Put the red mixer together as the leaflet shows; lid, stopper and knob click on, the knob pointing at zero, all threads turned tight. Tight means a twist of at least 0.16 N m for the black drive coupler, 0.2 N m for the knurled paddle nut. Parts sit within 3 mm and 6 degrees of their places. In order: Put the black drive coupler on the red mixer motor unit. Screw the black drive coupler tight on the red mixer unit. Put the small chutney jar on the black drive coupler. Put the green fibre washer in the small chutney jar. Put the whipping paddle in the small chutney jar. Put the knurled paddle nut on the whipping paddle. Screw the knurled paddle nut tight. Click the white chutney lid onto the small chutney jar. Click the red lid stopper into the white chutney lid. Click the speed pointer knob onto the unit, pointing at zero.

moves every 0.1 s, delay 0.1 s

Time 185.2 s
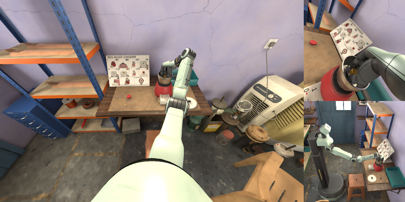C546 R525615432492599511441487580018t519538648i531574650m508575650r486549577e528598332 E500546

R498500499500529500500t501507498i499494498m500494498r500500497
R499500500499533500500r500500497
R498500500499537499500r500501497
R498500499500538499500i499495499r500501497
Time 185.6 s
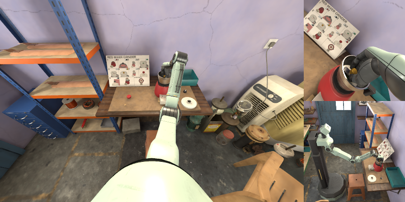C546 R525615432497599513486487598016t520539648i531573650m508575650r486549573e520612328 E500546

R498500500500538499500
R498500500499538499500t501508498r500501497
R498500500499539499500
R498500501499539499500
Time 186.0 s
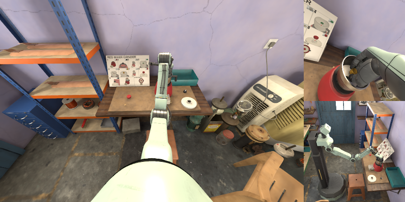C546 R524615432505599512543487589016t520539648i531573650m508574650r486550570e507616328 E500546

R499500501499538499500r500501498
R499500501499536499500
R499500500499532499500t500504499i499498499m500498499r500500499
R499500500499526499500t500501500i500501500m500501500r500499501
